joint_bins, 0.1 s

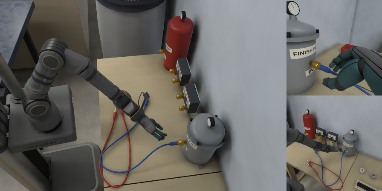R joints -12 23 -29 119 64 -28 14, 544 -213 153, 69 -13 -71, 4 -98 21, 25, tips 13 21 105, 18 58 106, 4 58 105. Torso joints 575. Base. Camera 325 -666 1130, 16 55 -82, 97 -24 3

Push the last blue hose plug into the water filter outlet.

127 124 133 136 111 127 135 80 128 128 128 128 128 128 128 128 128 128 128 128 128
